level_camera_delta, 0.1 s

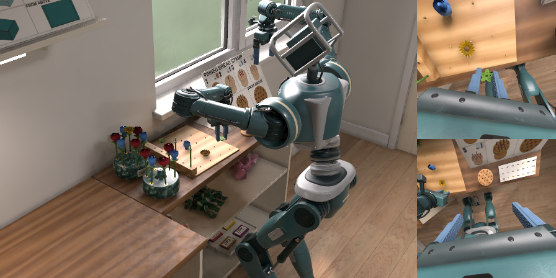R 243 838 2074, 0 100 0, 61 0 79, 110. L 69 1126 1901, 1 100 1, 93 -1 38, 23. Base. Camera 1229, 1 51 86, 100 -1 0

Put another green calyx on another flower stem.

R500500500 L467473467499488500477 B500500500
